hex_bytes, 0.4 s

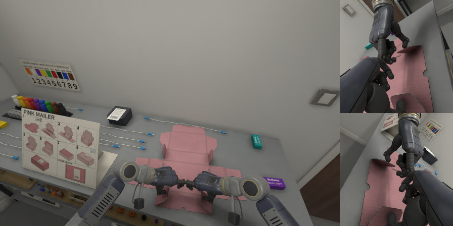R 111 636 283, -20 98 10, -86 -22 46, 30, tips 18 16 107, 16 78 107, 6 44 74, -10 40 66, -21 39 59. L 9 637 299, 21 98 5, -96 22 -20, 29, tips 18 -16 107, 16 -77 107, 6 -44 74, -10 -40 66, -22 -39 60. Base. Head 7 38. Camera 1534, 0 62 79, 100 0 0

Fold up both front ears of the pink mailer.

8137D996F800800800AB47F17FF7F880080080080080080080080080080080080080F82A97A800800800AAD7F280B8088067EF802800800800800800800800800800800800800800800
